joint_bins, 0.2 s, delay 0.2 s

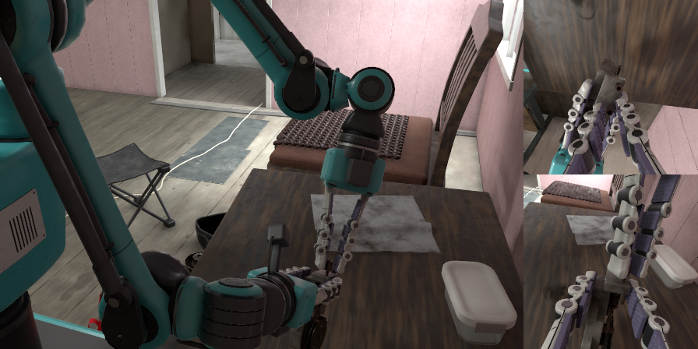R joints -6 73 163 63 74 97, 608 98 632, 18 88 -44, 98 -20 1, 40. L joints 5 58 138 26 97 108, 624 114 670, -9 -45 -89, 92 30 -24, 16. Torso joints 8. Camera 724 -502 1117, -29 85 -45, 95 32 0

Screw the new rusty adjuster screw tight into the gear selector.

128 128 128 128 128 128 67 128 128 128 128 128 129 35 128
